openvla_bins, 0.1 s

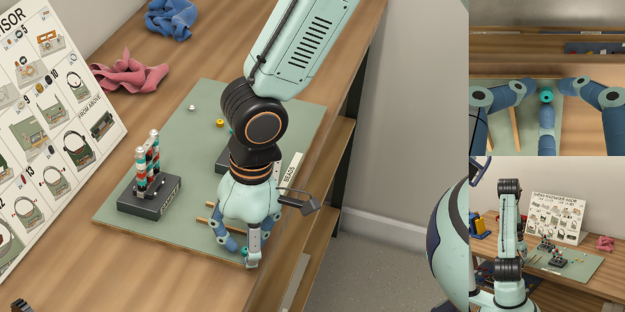R 18 139 1095, -3 78 62, -77 38 -52, 27, tips 0 -22 147, 19 11 146, -19 11 146. Base. Camera 815, 4 -78 -62

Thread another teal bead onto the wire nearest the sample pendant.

128 128 128 128 128 128 34 128 130 128 126 127 128 129 127 128 128 128 128
